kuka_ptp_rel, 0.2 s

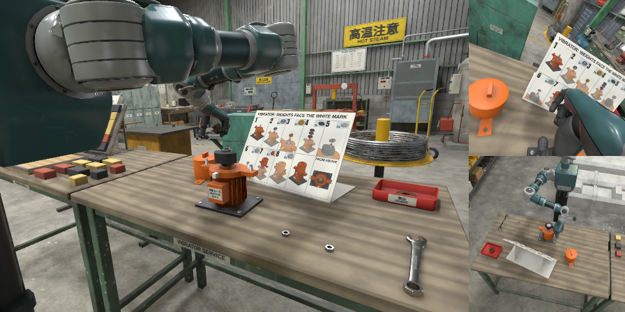R joints 94 17 -99 99 -125 86 -70, 570 61 1037, 4 11 -99, 93 -37 0, 30, tips 16 16 107, 16 78 108, 7 44 74, -10 40 66, -21 39 59. Torso joints 756. Base. Camera -159 -489 1190, 82 53 -23, 53 -85 -4

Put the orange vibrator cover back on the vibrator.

PTP_REL {A1 -0.50, A2 -4.18, A3 -0.08, A4 -8.05, A5 0.78, A6 -6.02, A7 -11.17}
GRIP(29.6)
SET_torso({t1 -2.7})
